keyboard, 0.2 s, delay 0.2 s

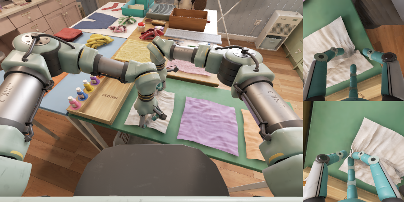R 32 511 488, 2 100 7, -30 7 -95, 13, tips 0 -26 147, 10 0 145, -5 -5 146. L -23 511 295, -2 100 -7, -30 -7 -95, 53, tips 0 35 146, 30 -18 147, -29 -17 147. Base. Head 0 52. Camera 553, 0 79 62, 100 0 0

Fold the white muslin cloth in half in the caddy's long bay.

R> z3 L> r1 x1 thumb 0 -1 1 index -2 2 -1
